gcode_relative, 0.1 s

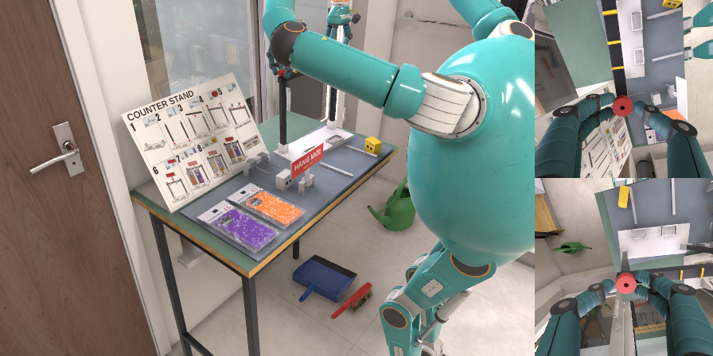R 524 -166 308, 0 0 -100, 16 99 0, 28, tips 0 -23 145, 12 23 147, -12 22 147. L 551 89 307, 1 -1 -100, -96 29 -1, 26, tips 0 22 145, 12 -20 146, -12 -22 146. Base. Camera -206 1001 713, 56 -61 -55, -75 -66 -3

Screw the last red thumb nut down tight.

T1 G91 G1 X0.2 Y-0.4 Z0.1 A0.1 B0.0 C10.8 S28.1
T1 M100 (thumb) 0.0 -1.5 0.1
T2 G91 G1 X0.0 Y-1.3 Z0.9 A0.0 B0.0 C11.1 S27.4
